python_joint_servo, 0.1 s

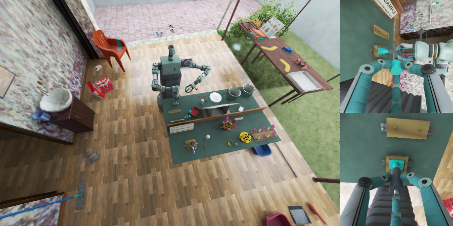R joints 90 15 -91 95 -125 107 -18, 481 -8 147, 1 0 -100, -44 -90 0, 22, tips 0 -19 146, 16 9 146, -17 10 146. L joints 43 75 -50 131 -88 35 -15, 426 171 225, 39 -82 -42, 48 -21 85, 24, tips 0 19 145, 17 -10 146, -19 -11 145. Torso joints 371. Base. Camera 1392 -296 1570, -44 10 -89, 19 98 2
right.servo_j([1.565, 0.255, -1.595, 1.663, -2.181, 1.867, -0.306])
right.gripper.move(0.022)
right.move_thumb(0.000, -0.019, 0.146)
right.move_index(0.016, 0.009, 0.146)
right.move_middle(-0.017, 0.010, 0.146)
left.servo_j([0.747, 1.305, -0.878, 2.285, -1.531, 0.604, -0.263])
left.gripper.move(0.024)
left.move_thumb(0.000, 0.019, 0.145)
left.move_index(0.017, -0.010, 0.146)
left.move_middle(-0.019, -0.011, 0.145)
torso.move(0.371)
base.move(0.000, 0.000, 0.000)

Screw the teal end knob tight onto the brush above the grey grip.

right.servo_j([1.563, 0.256, -1.597, 1.663, -2.181, 1.866, -0.306])
right.gripper.move(0.008)
right.move_thumb(0.000, -0.013, 0.144)
right.move_index(0.008, 0.003, 0.142)
right.move_middle(-0.008, 0.006, 0.142)
left.gripper.move(0.021)
left.move_thumb(-0.002, -0.012, 0.126)
left.move_index(-0.018, 0.011, 0.116)
left.move_middle(0.018, 0.011, 0.115)
